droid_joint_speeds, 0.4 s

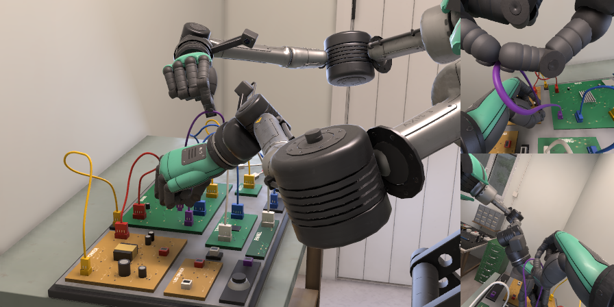R joints 71 25 -60 76 137 -70 -60, 470 65 240, -35 59 -72, -5 76 65, 0, tips 18 38 106, 19 51 108, 6 44 66, -10 42 59, -21 41 54. L joints 73 48 -86 119 22 -67 110, 522 64 93, 23 -39 -89, -94 -33 -10, 7, tips 15 -30 124, 15 -61 126, 7 -44 75, -10 -41 66, -21 -39 59. Torso joints 249. Base. Camera 183 1012 514, 25 -91 -32, -97 -26 0

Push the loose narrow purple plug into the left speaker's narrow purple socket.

[-0.01, 0.00, 0.00, -0.01, 0.00, 0.00, -0.01, 1.00, 0.000, 0.000, 0.000, 0.000, 0.000, 0.000, 0.000, 0.000, 0.000, 0.000, 0.000, 0.000, 0.000, 0.000, 0.000, -0.02, 0.00, 0.00, 0.02, -0.03, -0.05, 0.05, 1.00, 0.000, -0.008, 0.003, 0.005, 0.018, 0.001, 0.000, 0.000, 0.000, 0.000, 0.000, 0.000, 0.000, 0.000, 0.000, 0.000, 0.000, 0.000, 0.000]
